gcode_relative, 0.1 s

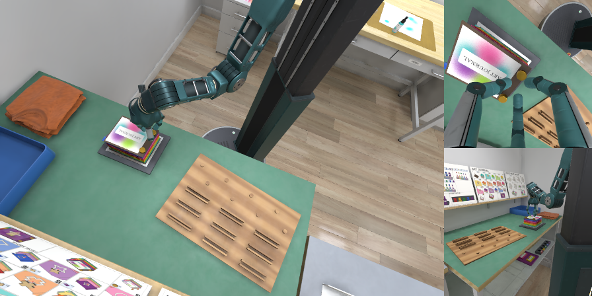R 486 124 130, 0 0 -100, -86 50 0, 27, tips 0 -22 152, 19 11 152, -19 11 152. Base. Camera 450 560 863, -25 -39 -89, -96 25 15

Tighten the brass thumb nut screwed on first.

G91 G1 X4.9 Y6.4 Z-0.2 A0.2 B-0.3 C3.5 S28.7
